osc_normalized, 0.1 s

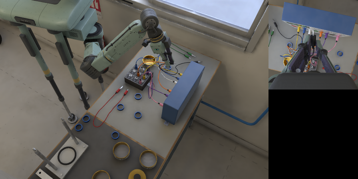R 720 -170 1168, 41 2 -91, -4 -100 -4, 12. Base. Camera 808 -895 1963, -20 54 -82, 95 31 -3

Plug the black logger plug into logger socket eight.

[-0.033, -0.110, -0.091, 0.011, 0.066, -0.043, 1.00, 0.000, 0.000, 0.000]
